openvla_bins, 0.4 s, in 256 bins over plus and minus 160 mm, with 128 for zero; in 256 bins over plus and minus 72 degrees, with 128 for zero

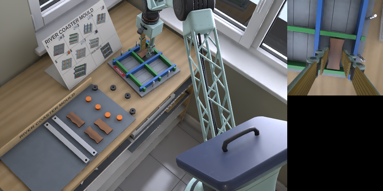R 12 -252 1895, -9 55 83, -66 -65 37, 39. Camera 2289, 9 -55 -83

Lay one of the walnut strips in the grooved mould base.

127 134 137 128 128 128 1
